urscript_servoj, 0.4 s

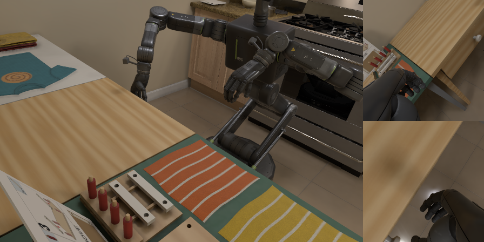R joints 113 49 -116 94 -89 56 -43, 594 -220 90, 21 70 -68, 11 -71 -69, 44, tips 15 19 124, 22 83 125, 4 73 125, -12 74 122, -28 76 109. L joints 108 61 -72 121 80 -80 40, 492 206 283, 0 0 -100, -94 35 0, 68, tips 15 -6 125, 21 -88 126, 4 -88 125, -12 -87 122, -28 -90 109. Torso joints 145. Base. Camera 1311 684 739, -63 -56 -54, -71 70 9
servoj([1.9662, 0.8599, -2.0244, 1.6406, -1.5528, 0.9783, -0.7460]) # right
rq_move(139) # right
set_thumb([0.015, 0.019, 0.124]) # right
set_index([0.022, 0.083, 0.125]) # right
set_middle([0.004, 0.073, 0.125]) # right
set_ring([-0.012, 0.074, 0.122]) # right
set_little([-0.028, 0.076, 0.109]) # right
servoj([1.8854, 1.0688, -1.2535, 2.1109, 1.3980, -1.3909, 0.7062]) # left
rq_move(75) # left
set_thumb([0.015, -0.006, 0.125]) # left
set_index([0.021, -0.088, 0.126]) # left
set_middle([0.004, -0.088, 0.125]) # left
set_ring([-0.012, -0.087, 0.122]) # left
set_little([-0.028, -0.090, 0.109]) # left
set_torso([0.145])
set_base([0.000, 0.000, 0.0000])

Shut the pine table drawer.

servoj([2.1565, 0.9793, -2.0707, 1.8982, -1.6687, 1.1898, -0.7857]) # right
rq_move(95) # right
set_thumb([0.015, 0.009, 0.124]) # right
set_index([0.022, 0.085, 0.125]) # right
set_middle([0.004, 0.084, 0.125]) # right
set_ring([-0.012, 0.084, 0.121]) # right
set_little([-0.027, 0.087, 0.109]) # right
servoj([1.8700, 1.0693, -1.2622, 2.1101, 1.3868, -1.3792, 0.7058]) # left
rq_move(44) # left
set_thumb([0.015, 0.001, 0.124]) # left
set_index([0.021, -0.093, 0.125]) # left
set_middle([0.004, -0.094, 0.125]) # left
set_ring([-0.012, -0.095, 0.122]) # left
set_little([-0.028, -0.095, 0.107]) # left
set_torso([0.149])
set_base([0.000, 0.000, 0.0001])
